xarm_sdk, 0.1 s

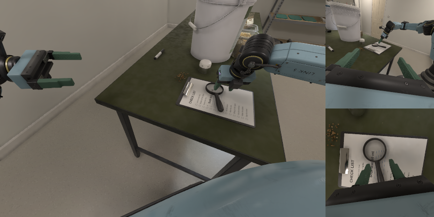R 405 -423 64, 37 -17 -91, -43 -90 -1, 52. L 506 96 212, -16 -98 -10, -98 17 -10, 110. Camera 94 -28 418, 62 -24 -75, -36 -93 0
right.set_servo_cartesian([405.1, -422.7, 64.1, -179.4, -24.2, -25.8])
right.set_gripper_position(403)
left.set_servo_cartesian([506.0, 95.6, 211.7, -136.0, -81.9, -143.7])
left.set_gripper_position(850)

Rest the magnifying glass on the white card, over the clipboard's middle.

right.set_servo_cartesian([394.8, -451.9, 98.2, -179.4, -24.1, -25.8])
right.set_gripper_position(445)
left.set_servo_cartesian([505.9, 95.8, 211.6, -136.0, -81.9, -143.7])
